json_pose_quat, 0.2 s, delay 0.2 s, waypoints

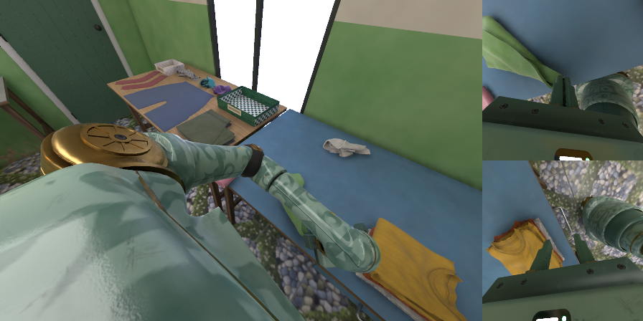R 383 -257 933, -2 0 -100, -100 7 2, 43. L 379 49 835, 25 28 -93, -49 -79 -37, 2. Base. Head 52 49. Camera 112 61 1378, 41 52 -75, 78 -62 0
{"right": {"position": [0.383, -0.257, 0.933], "rotation": [0.005, 0.682, -0.732, -0.007], "gripper": 0.043}, "left": {"position": [0.379, 0.049, 0.835], "rotation": [0.173, -0.942, 0.276, -0.081], "gripper": 0.002}, "base": [0.000, 0.000, 0.000], "head": [0.902, 0.851]}

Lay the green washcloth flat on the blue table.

{"right": {"rotation": [0.005, 0.683, -0.731, -0.006]}, "left": {"position": [0.377, 0.047, 0.831], "rotation": [0.184, -0.939, 0.280, -0.080], "gripper": 0.000}}
